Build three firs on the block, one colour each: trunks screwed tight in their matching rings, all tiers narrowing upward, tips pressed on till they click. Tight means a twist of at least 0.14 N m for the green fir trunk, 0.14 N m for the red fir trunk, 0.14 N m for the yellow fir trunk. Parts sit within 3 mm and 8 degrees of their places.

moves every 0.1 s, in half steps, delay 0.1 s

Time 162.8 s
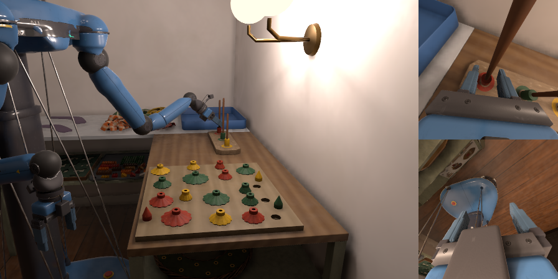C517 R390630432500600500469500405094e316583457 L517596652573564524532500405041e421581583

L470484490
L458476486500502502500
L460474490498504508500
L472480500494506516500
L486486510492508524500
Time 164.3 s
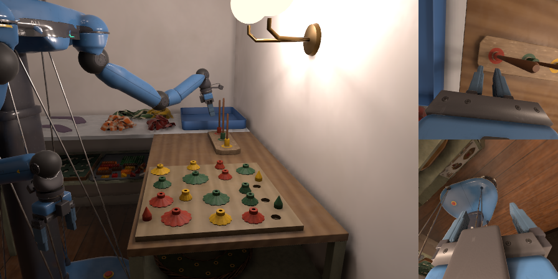C517 R390630432500600500469500405094e316582457 L506585658519598501509500400023e442551603

L500464470498510530500
L506466462500508524500
L514480474500504514500
L516492488500502506500
L508498496
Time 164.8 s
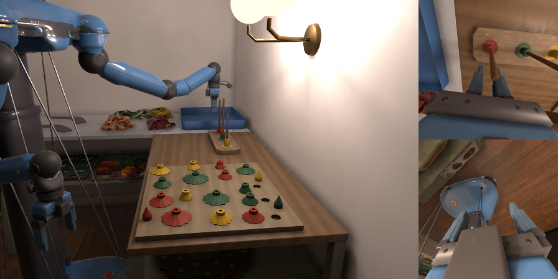C517 R391630432500600500469500405094e316583457 L509578651500600500503500400023e450541601

hold
hold
L500498500
L508498500
L520498500
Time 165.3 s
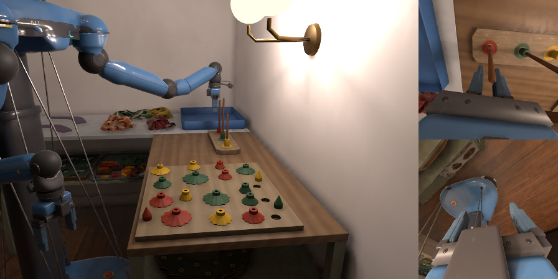C517 R390630432500600500469500405094e316583457 L509578651501600500503500400023e450540601

L528500502
L530498502
L524498500500498500476
L512498500500496500500
L502498500500496500500
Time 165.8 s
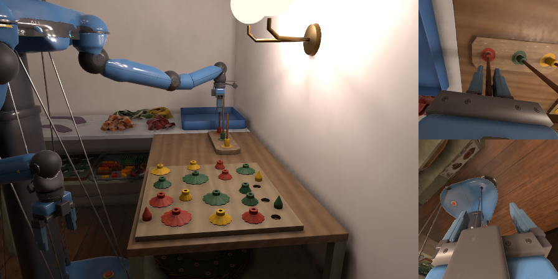C517 R391630432500600500469500405094e316583457 L516578652500600500504500400023e454530602

hold
hold
hold
hold
hold
L500500500500544500500
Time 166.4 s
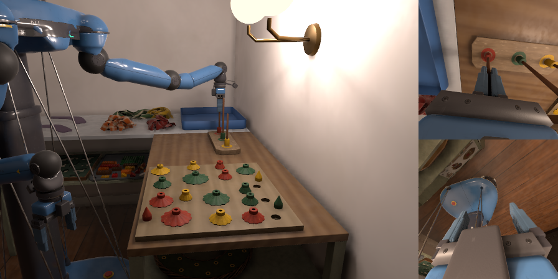C517 R390630432500600500469500405094e316583457 L516578652500600500505500400009e454531602

L500500500500590500500
L500500500500608500500
L500500500500610500500
L500500500500608500500
L500500502500608500500
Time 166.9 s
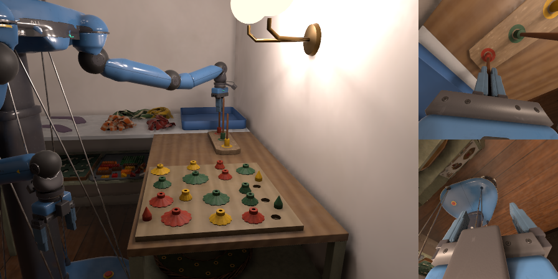C517 R390630432500600500469500405094e316583457 L516578652500600500421500439009e454531602

L500500502500608500500
L500500500500608500500
L500500500500608500500
L500500500500610500500
L500500500500610500500
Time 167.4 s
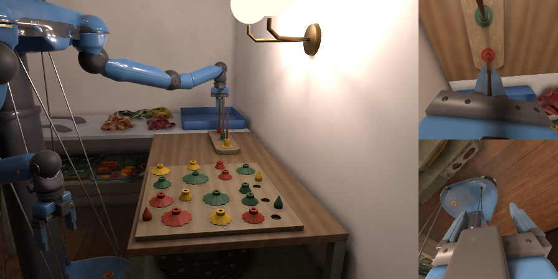C517 R390630432500600500469500405094e316583457 L516578652500600500407500537009e454531602

L500500502500608500500
L500500502500608500500
L500500500500608500500
L500500500500608500500
L500500500500610500500
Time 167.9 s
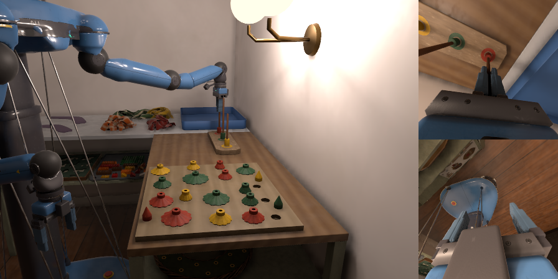C517 R390630432500600500469500405094e316583457 L516578652500600500484500599009e454531602

L500500500500610500500
L500500500500608500500
L500500500500608500500
L500500500500608500500
L500500500500610500500
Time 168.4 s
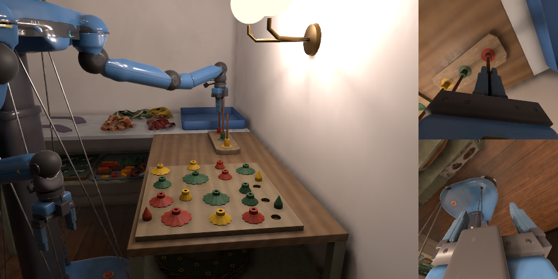C517 R390630432500600500469500405094e316583457 L516578652500600500577500564009e454531602

L500500500500610500500
L500500500500608500500
L500500500500600500515
L500500500500566500500
L500500500500526500500
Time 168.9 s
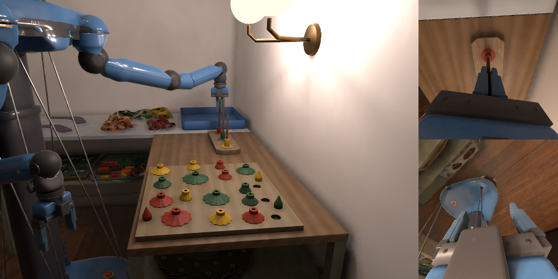C517 R390630432500600500469500405094e316583457 L516578652500600500598500480012e454531602

L500498500500504500500
L500498500500488500500
L500498500500450500500
L500500500500412500500
L500500500500396500500
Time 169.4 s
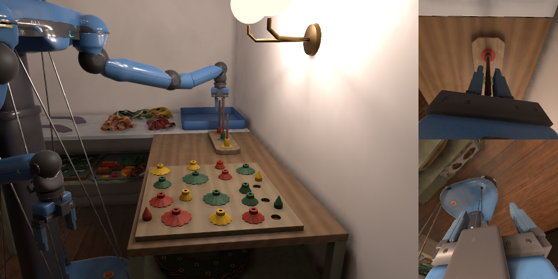C517 R390630432500600500469500405094e316583457 L516578652500600500599500513024e454530602

L500500500500392500500
L500500500500392500500
L498500500500392500500
L498500500500392500500
L500498500500392500500
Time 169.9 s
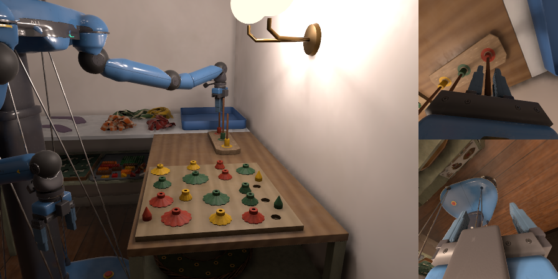C517 R390630432500600500469500405094e316583457 L516578652500600500540500592024e454531602

L500498500500392500500
L500498500500392500500
L500500500500392500500
L500500500500392500500
L500500498500392500500
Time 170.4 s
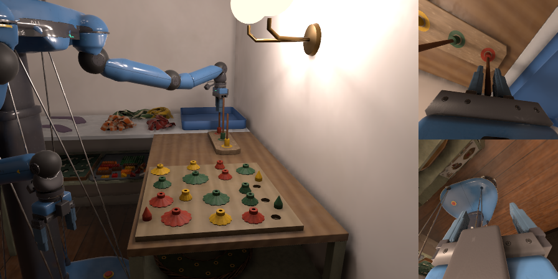C517 R390630432500600500469500405094e316583457 L516578652500600500442500581024e454530602

L500498498500392500500
L500498500500392500500
L500500500500392500500
L498500500500394500500
L498500500500392500500
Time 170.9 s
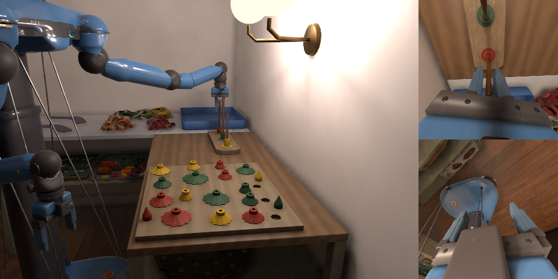C517 R390630432500600500469500405094e316583457 L516578652500600500400500492024e454530602

L500500500500392500500
L500500500500392500500
L500498500500392500500
L500498500500392500500
L500500500500392500500
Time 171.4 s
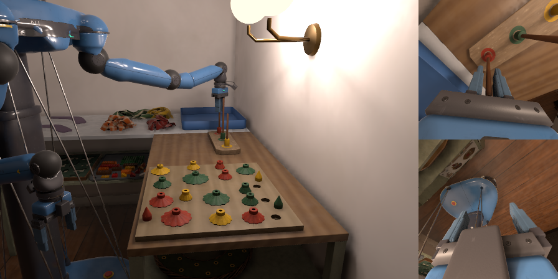C517 R390630432500600500469500405094e316583457 L516578652500600500456500410024e454530602

L500500500502400500476
L500500500502436500500
L500500500500474500500
hold
L500498500500498500500
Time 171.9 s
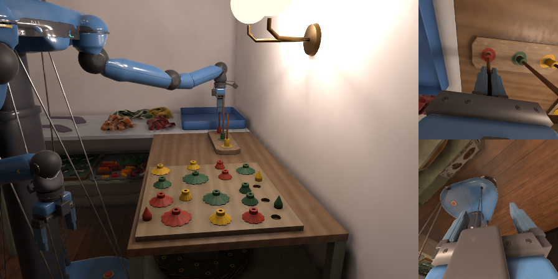C517 R390630432500600500469500405094e316583457 L516578652500600500505500400009e454530602

hold
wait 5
L498496500
hold
hold
L500496500500546500500
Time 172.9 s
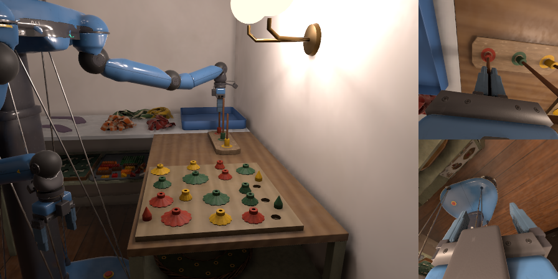C517 R391630432500600500469500405094e316583457 L516578652500600500505500400009e454531602

L500496500500592500500
L498496500500608500500
L498496500500608500500
L498496500500608500500
L498496500500608500500
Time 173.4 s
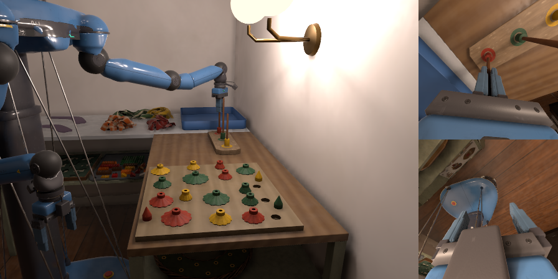C517 R391630432500600500469500405094e316583457 L516578652500600500428500431009e454531602

L500496500500608500500
L500496500500610500500
L500496500500610500500
L498496500500608500500
L498496500500608500500
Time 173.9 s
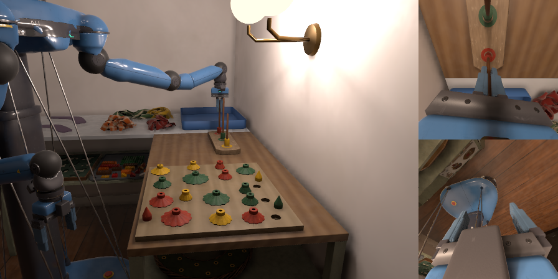C517 R391630432500600500469500405094e316583457 L516579652500600500404500527009e454531602

L498496500500608500500
L498496500500608500500
L498496500500610500500
L500496500500610500500
L500496500500608500500
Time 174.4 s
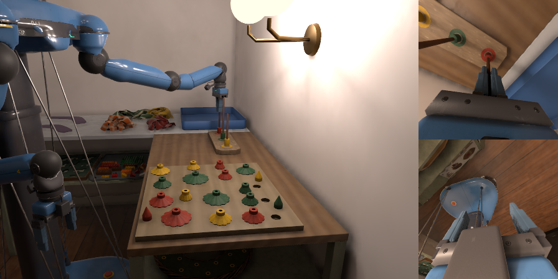C517 R391630432500600500469500405094e316583457 L516579652500600500475500597009e454531602

L498496498500608500500
L498496498500608500500
L500496500500608500500
L500496500500610500500
L498494498500610500500
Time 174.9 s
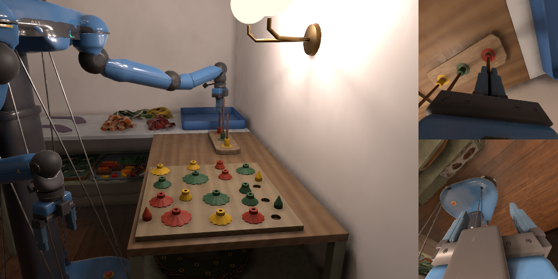C517 R391630432500600500469500405094e316583457 L516579652500600500570500572009e454530602

L498494498500608500500
L500496498500608500500
L500494498500602500515
L498494498500566500500
L498496500500526500500
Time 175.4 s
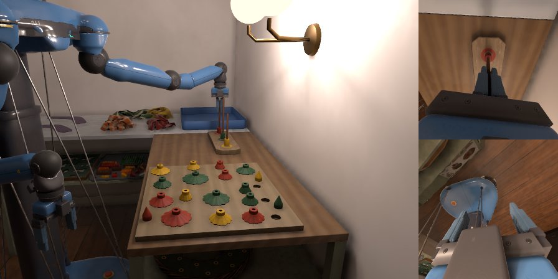C517 R391630432500600500469500405094e316583457 L516579652500600500598500482009e454530602

L498498500500504500500
L500500500500488500500
L500502500500450500500
L500500500500412500500
L498500498500394500500
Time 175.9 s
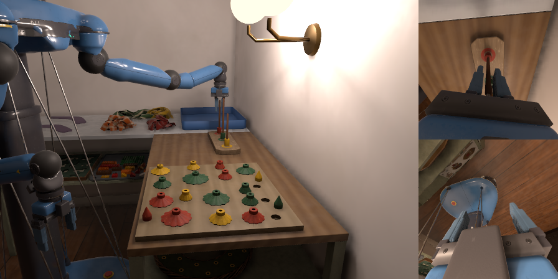C517 R390630432500600500469500405094e316582457 L516578652500600500600500503024e454530602

L500498498500392500500
L500500500500392500500
L500500500500392500500
L498500500500392500500
L500498500500392500500
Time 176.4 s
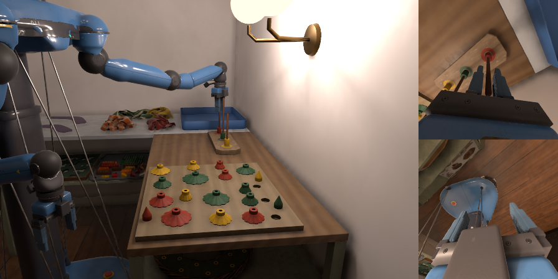C517 R390630432500600500469500405094e316583457 L516578652500600500549500587024e454531602

L500498500500392500500
L500500500500392500500
L500500500500392500500
L500498500500392500500
L500498500500392500500
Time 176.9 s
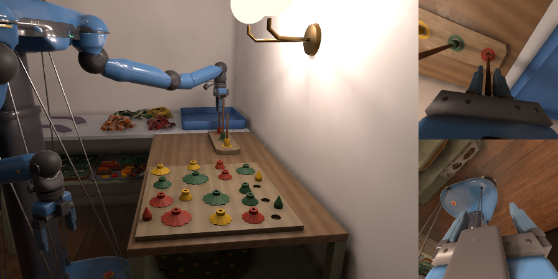C517 R390630432500600500469500405094e316583457 L516578652500600500450500587024e454530602

L498500500500392500500
L498500500500392500500
L500500500500392500500
L500498500500392498500
L500500498500392498500
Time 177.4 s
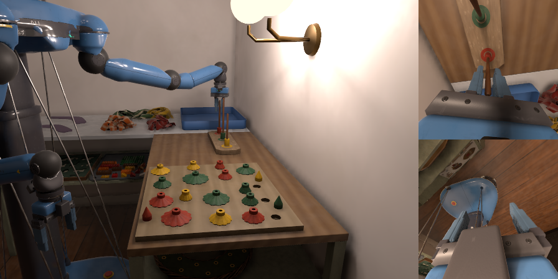C517 R390630432500600500469500405094e316582457 L516578652500600500400500502024e454531602

L500500500500392500500
L500498500500392500500
L500498500500392500500
L500500500500392500500
L500498500500392500500
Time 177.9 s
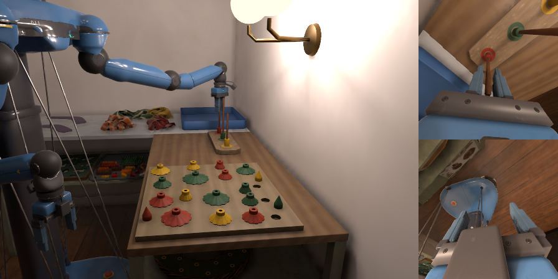C517 R390630432500600500469500405094e316583457 L516578652500600500447500415024e454530602

L500500500500400500476
L500500500500436500500
L500500500500474500500
hold
L500498500500498500500
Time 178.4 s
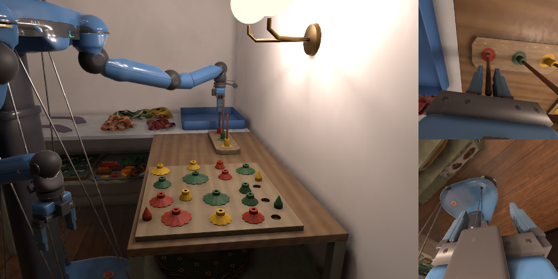C517 R390630432500600500469500405094e316583457 L516578652500600500505500400012e454530602

hold
hold
hold
hold
L500498500500546500500
L500498500500592500500
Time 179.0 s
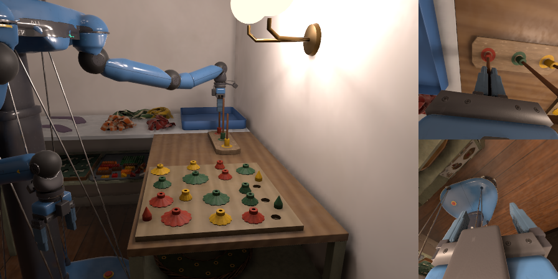C517 R391630432500600500469500405094e316583457 L516578652500600500492500400009e454530602

L500498500500608500500
L498498500500608500500
L498498500500608500500
L500498500500610500500
L500498498500610500500
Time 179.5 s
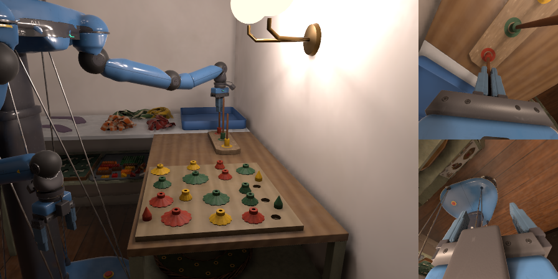C517 R391630432500600500469500405094e316583457 L516578652500600500410500456009e454531602

L500498498500608500500
L500498500500608500500
L498498500500608500500
L498498500500610500500
L500498500500608500500
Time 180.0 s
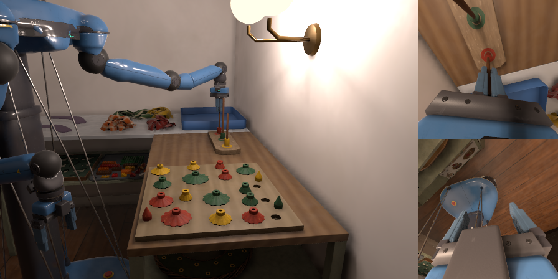C517 R391630432500600500469500405094e316583457 L516578652500600500417500555009e454531602

L500498500500608500500
L500498500500610500500
L500498498500608500500
L500498498500608500500
L498498500500610500500
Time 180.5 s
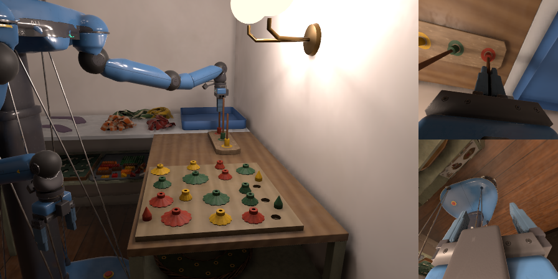C517 R391630432500600500469500405094e316583457 L516578652500600500504500600009e454531602

L498498500500610500500
L498498500500608500500
L500498500500608500500
L500498500500608500500
L500498498500608500500
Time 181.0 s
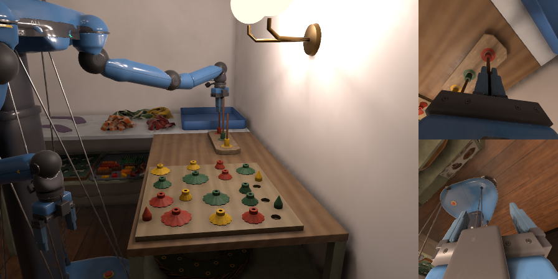C517 R391630432500600500469500405094e316583457 L516578652500600500588500547009e454530602

L500498500500610500500
L500498500500602500515
L498498500500566500500
L498498500500526500500
L498498500500504500500
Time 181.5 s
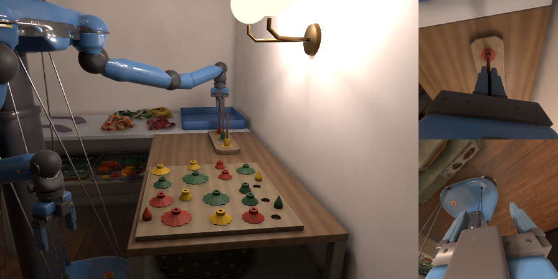C517 R391630432500600500469500405094e316583457 L516578652500600500597500477012e454530602

L500498498500488500500
L500498498500450500500
L500500500500412500500
L500500500500396500500
L500500500500392500500
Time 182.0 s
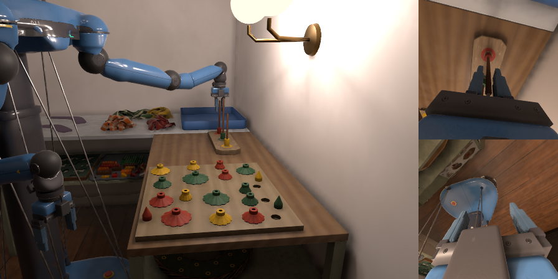C517 R391630432500600500469500405094e316583457 L516578652500600500594500533024e454531602

L500500500500392500500
L498500500500392500500
L498498500500392500500
L500498500500392500500
L500498500500392500500
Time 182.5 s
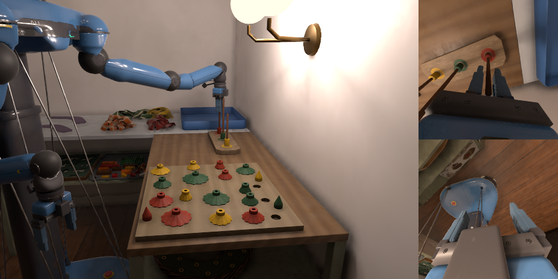C517 R390630432500600500469500405094e316583457 L516578652500600500520500598024e454531602

L500500498500392500500
L500500498498392500500
L500500500498392500500
L500498502500392500500
L500498500500392500500
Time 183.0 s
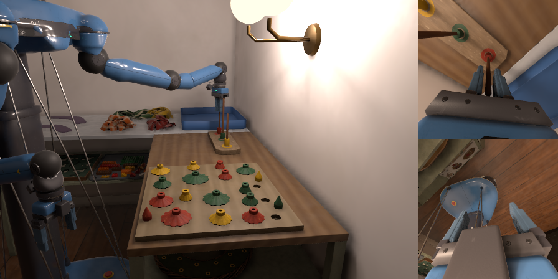C517 R390630432500600500469500405094e316583457 L516578652500600500426500567024e454531602

L500500500500392500500
L500500500500392500500
L500498500500392500500
L500498500500392500500
L500500500500392500500
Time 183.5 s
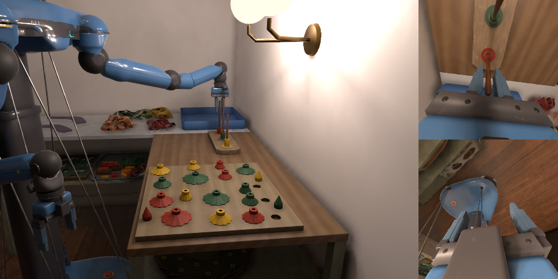C517 R390630432500600500469500405094e316583457 L516578652500600500404500471024e454530602

L500500500500392500500
L500500500500394500500
L498500500500394500500
L498500500500392500500
L500500500500398500476
